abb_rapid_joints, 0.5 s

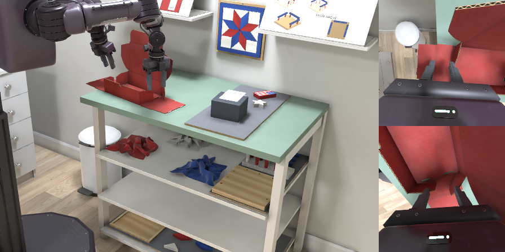R joints 97 18 -116 72 -69 13 60, 570 -121 73, 1 0 -100, 100 -9 1, 62. L joints 86 42 -94 105 -76 -25 158, 528 166 101, 35 4 -93, 13 -99 0, 35. Torso joints 743. Base. Camera -592 -1503 730, 64 64 -42, 72 -69 4
T_ROB_R: MoveAbsJ [97.1,18.1,-116.3,71.5,-68.7,13.3,59.8], vmax, fine, tool0;
T_ROB_R: g_MoveTo 61.7;
T_ROB_L: MoveAbsJ [85.6,42.2,-94.3,104.5,-75.7,-24.6,157.8], vmax, fine, tool0;
T_ROB_L: g_MoveTo 35.2;
Set_torso [743.3];
Set_base [0.0,0.0,0.0];

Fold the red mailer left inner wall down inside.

T_ROB_R: MoveAbsJ [97.2,17.4,-117.7,71.1,-67.7,14.6,59.9], vmax, fine, tool0;
T_ROB_R: g_MoveTo 62.4;
T_ROB_L: MoveAbsJ [98.0,48.1,-113.1,92.2,-72.2,4.2,141.3], vmax, fine, tool0;
Set_torso [741.5];
